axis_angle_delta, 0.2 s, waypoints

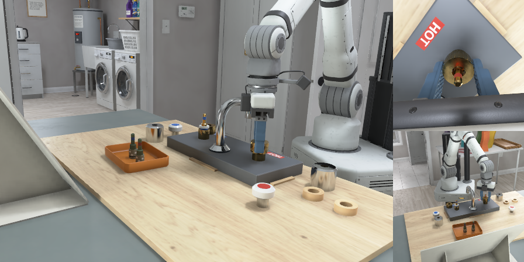R 451 299 877, -1 0 -100, 31 95 0, 39. Camera 765 1055 1117, -21 -94 -26, -98 21 3

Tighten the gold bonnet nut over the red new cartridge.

position: -0.1 0.2 0.0; rotation: -0.02 0.00 -1.00 28.5; gripper: 2.9
